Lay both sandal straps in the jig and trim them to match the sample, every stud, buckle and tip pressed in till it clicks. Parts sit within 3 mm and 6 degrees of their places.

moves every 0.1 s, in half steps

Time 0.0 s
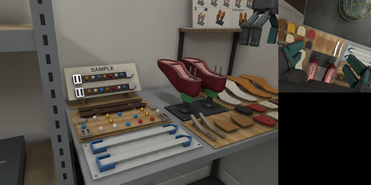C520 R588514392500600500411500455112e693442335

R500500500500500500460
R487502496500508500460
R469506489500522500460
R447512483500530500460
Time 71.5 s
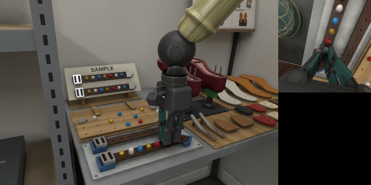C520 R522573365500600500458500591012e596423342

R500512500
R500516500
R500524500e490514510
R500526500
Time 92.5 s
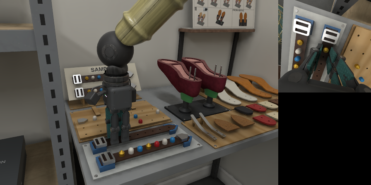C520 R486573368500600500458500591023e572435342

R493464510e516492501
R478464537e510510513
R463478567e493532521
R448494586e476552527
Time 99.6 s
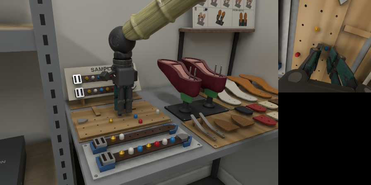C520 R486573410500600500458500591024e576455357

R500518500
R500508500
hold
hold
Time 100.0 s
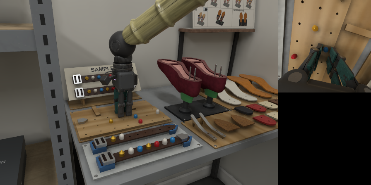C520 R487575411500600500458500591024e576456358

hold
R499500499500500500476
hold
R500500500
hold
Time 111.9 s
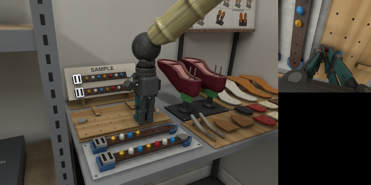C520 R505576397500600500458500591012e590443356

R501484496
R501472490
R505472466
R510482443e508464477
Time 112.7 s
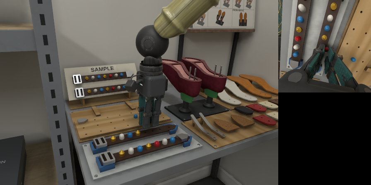C520 R508570381500600500458500591012e591431348

R503506483e497496497
R501506493e497502500
R500504500e499502501
R500502500e499502501
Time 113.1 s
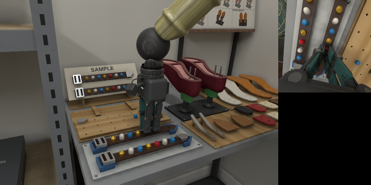C520 R509571378500600500458500591012e591431348

hold
hold
R500502500
R500508500
R500512500
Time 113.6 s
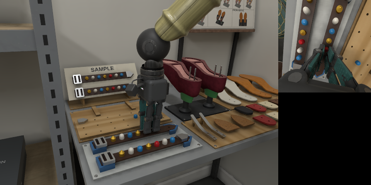C520 R509572378500600500458500591012e591431348

R500514500
R500518500
R500524500
R500526500
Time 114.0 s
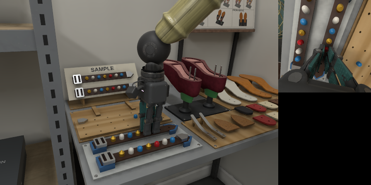C520 R509574378499600500458500591012e590432348

hold
R500514500e493506502
R500504500e496502499
R500502500e497500497
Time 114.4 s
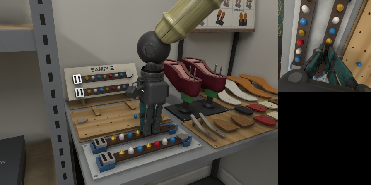C520 R509573378500600500458500591012e590432348

Re496500499
hold
hold
R500502500501500499511
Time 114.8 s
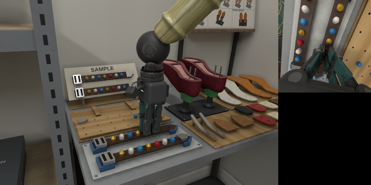C520 R509573378500600500458500591012e590432348

hold
hold
hold
R501498501
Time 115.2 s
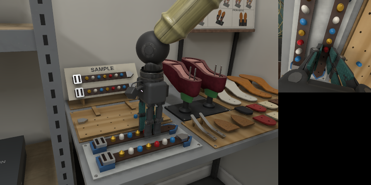C520 R509574378500600500458500591023e589432348

R503482506
R505466515e524492501
R514468544
R525484574
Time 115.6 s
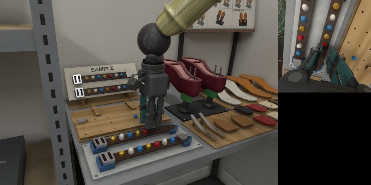C520 R510568383500600501458499591023e594431348

R531496594
R533500601e539538537
R533500601
R533506598
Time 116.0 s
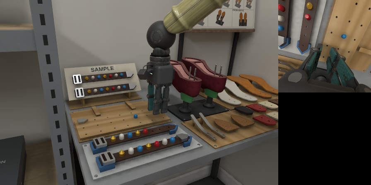C520 R517568404501600500458500591023e601439356

R525520574
R515534548
R505534521e499528516
R500526506e500518508
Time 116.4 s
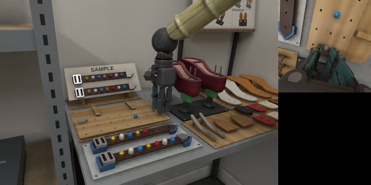C520 R521573416501600500458500591023e603446361

R501514499e499508504
R500506497500500500500e499502501
Re497500500
hold
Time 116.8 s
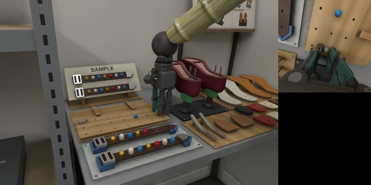C520 R521576416501600500458500591023e602447361

R500500500
hold
R500500500500500500477
hold
hold
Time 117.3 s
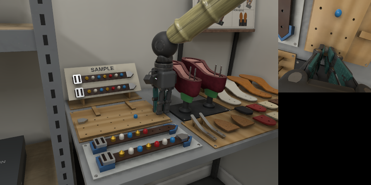C520 R521576416500600500458500591012e602447361

hold
R500496500
R499482496
R497468483
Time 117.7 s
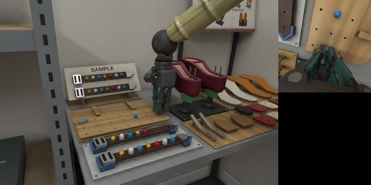C520 R521573415500600500458500591012e603446361

R491472455
R486486425e495462476
R480494408e488460472
R480498403e482460469
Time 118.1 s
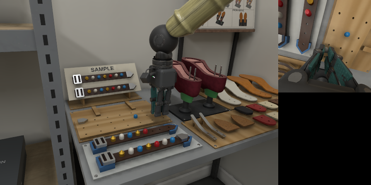C520 R518570399500600501458500591012e601438355

R481498407e481464471
R484500418e481470473
R488504438e483480481
R491506458e487488488
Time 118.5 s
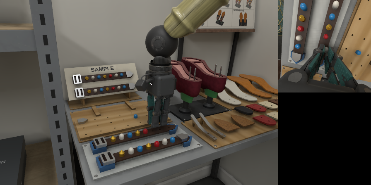C520 R515570383500600500458500591012e597431349

R495506476e493496496
R497506492e497502500
R499504499
hold
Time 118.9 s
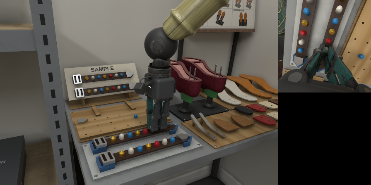C520 R514571381500600500458500591012e595431349

hold
R501504501
R501508501
R500512500
R500514500
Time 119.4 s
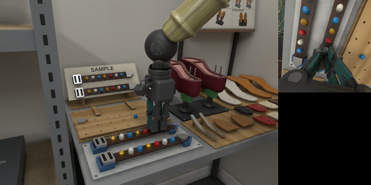C520 R514573381500600500458500591012e595431349

R500518500
R500524500
R500526500
hold
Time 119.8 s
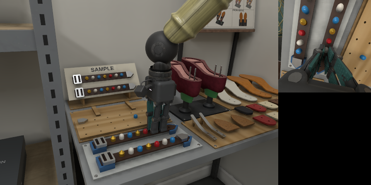C520 R514574381499600500458500591012e595432350

R500514500
R500504500
R500502500e500500500
hold
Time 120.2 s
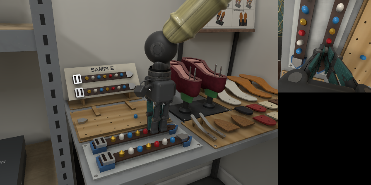C520 R514574381500600500458500591012e595432349

hold
R500502500500500500512
hold
hold
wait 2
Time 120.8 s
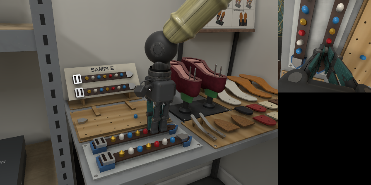C520 R514574381500600500458500591012e595432350

hold
hold
hold
R500500500
R499486501
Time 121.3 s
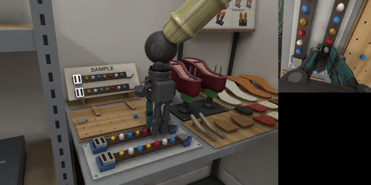C520 R514574381500600500458500591024e595432349

R496472507
R485468527
R474478550e499518516
R466492567e491536524
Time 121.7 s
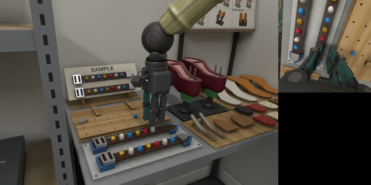C520 R511568387500600500458500591024e595432350

R462500574e481544526
R459502574e474548525
R463508570e472546523
R474524550e475542520
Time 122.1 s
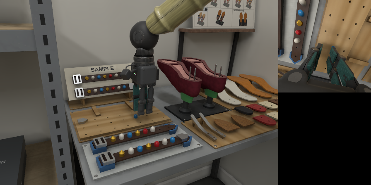C520 R503568403501600499458501591024e590443356

R484536529e480534515
R493532510
R499520501
R501512499
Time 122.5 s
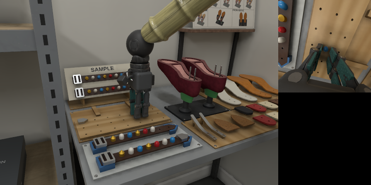C520 R501575406501600500458500591024e587448358

hold
R500502500
hold
hold
R500500500500500500476
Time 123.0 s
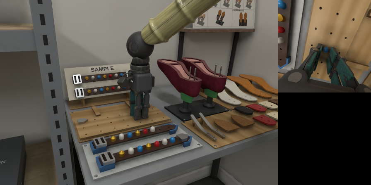C520 R501576406500600500458500591024e587448358

hold
hold
hold
R501490499
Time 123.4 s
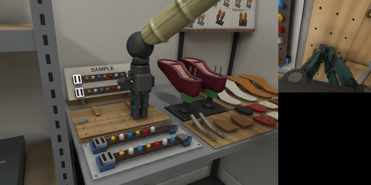C520 R501576406500600500458500591012e587448358

R503474497
R512468484
R530474463e534460485
R546484444e542454482
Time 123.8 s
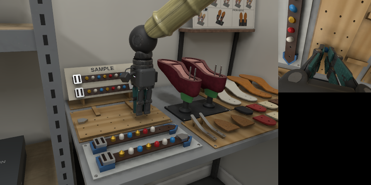C520 R504570403500600500458500591012e591442356

R555492434e542452479
R555498434e536456480
R548500441e531462480
R539504451e521472484
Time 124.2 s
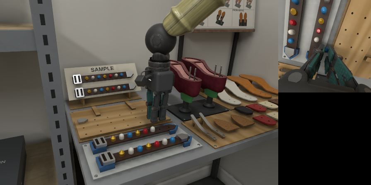C520 R516569389500600501458499591012e599432351

R528508466e513484490
R518510478e506494497
R508510491e501500501
R501506499e499502501
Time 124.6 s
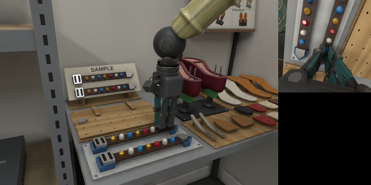C520 R520571384500600500458500591012e600430350

Re499502501
hold
hold
hold
R499504501
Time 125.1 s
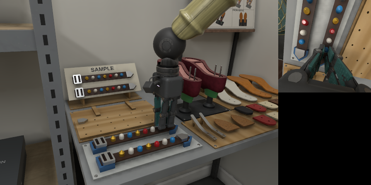C520 R520571384500600500458500591012e600430350

R499508501
R500512500
R500514500
R500518500
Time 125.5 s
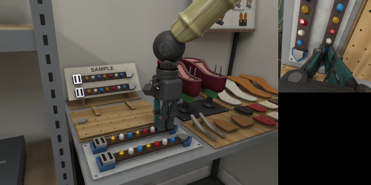C520 R520573384500600500458500591012e599431350

R500524500
R500526500
R500524500
R500514500
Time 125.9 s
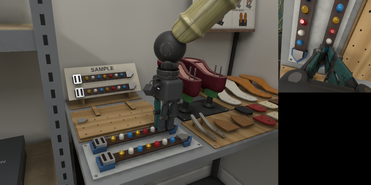C520 R520574384499600500458500591012e599432351

R500506500e497502497
R500502500e499502499
Re497500500
hold
